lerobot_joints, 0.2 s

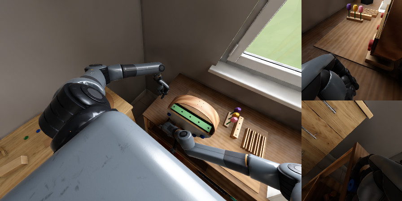R joints 57 29 -118 94 -22 -22 76, 333 91 1, 18 6 -98, 11 99 8, 21, tips 17 21 107, 26 72 109, 6 44 75, -13 40 67. L joints 30 58 -44 85 100 -67 -18, 491 256 104, -55 -18 -82, -66 70 28, 0, tips 24 -44 81, 24 -48 124, 6 -44 75, -13 -40 67. Torso joints 734. Base. Head 40 58. Camera 103 44 735, 41 34 -84, 64 -77 0
{"right_j1.pos": 57.1, "right_j2.pos": 28.8, "right_j3.pos": -117.8, "right_j4.pos": 94.1, "right_j5.pos": -21.8, "right_j6.pos": -21.9, "right_j7.pos": 76.3, "right_grip.pos": 21, "right_thumb_x.pos": 16.9, "right_thumb_y.pos": 20.8, "right_thumb_z.pos": 107.2, "right_index_x.pos": 26.3, "right_index_y.pos": 72.2, "right_index_z.pos": 109.3, "right_middle_x.pos": 5.6, "right_middle_y.pos": 43.5, "right_middle_z.pos": 74.8, "right_ring_x.pos": -13.1, "right_ring_y.pos": 40.2, "right_ring_z.pos": 66.6, "left_j1.pos": 29.8, "left_j2.pos": 58.4, "left_j3.pos": -44.4, "left_j4.pos": 85.5, "left_j5.pos": 99.8, "left_j6.pos": -66.7, "left_j7.pos": -17.5, "left_grip.pos": 0, "left_thumb_x.pos": 23.7, "left_thumb_y.pos": -44.3, "left_thumb_z.pos": 80.6, "left_index_x.pos": 23.5, "left_index_y.pos": -47.6, "left_index_z.pos": 124.0, "left_middle_x.pos": 5.6, "left_middle_y.pos": -43.6, "left_middle_z.pos": 75.2, "left_ring_x.pos": -13.1, "left_ring_y.pos": -40.0, "left_ring_z.pos": 67.0, "t1.pos": 734.3, "forward.pos": 0.0, "left.pos": 0.0, "turn_left.pos": 0.0, "pan.pos": 39.6, "tilt.pos": 57.6}

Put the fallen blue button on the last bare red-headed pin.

{"right_j1.pos": 56.9, "right_j2.pos": 28.7, "right_j3.pos": -117.7, "right_j4.pos": 93.9, "right_j5.pos": -21.9, "right_j6.pos": -21.7, "right_j7.pos": 76.3, "right_grip.pos": 16, "right_thumb_x.pos": 16.9, "right_thumb_y.pos": 25.8, "right_thumb_z.pos": 108.2, "right_index_x.pos": 25.3, "right_index_y.pos": 67.2, "right_index_z.pos": 109.3, "right_middle_x.pos": 5.6, "right_middle_y.pos": 43.5, "right_middle_z.pos": 74.9, "right_ring_x.pos": -13.1, "right_ring_y.pos": 40.2, "right_ring_z.pos": 66.7, "left_j1.pos": 29.9, "left_j2.pos": 58.3, "left_j3.pos": -44.4, "left_j4.pos": 85.4, "left_j5.pos": 99.8, "left_j6.pos": -66.7, "left_j7.pos": -17.5, "left_grip.pos": 0, "left_thumb_x.pos": 24.5, "left_thumb_y.pos": -43.8, "left_thumb_z.pos": 80.3, "left_index_x.pos": 23.4, "left_index_y.pos": -46.8, "left_index_z.pos": 124.0, "left_middle_x.pos": 5.6, "left_middle_y.pos": -43.3, "left_middle_z.pos": 75.5, "left_ring_x.pos": -13.0, "left_ring_y.pos": -40.0, "left_ring_z.pos": 66.9, "t1.pos": 734.2, "forward.pos": 0.0, "left.pos": 0.0, "turn_left.pos": 0.0, "pan.pos": 39.6, "tilt.pos": 57.6}
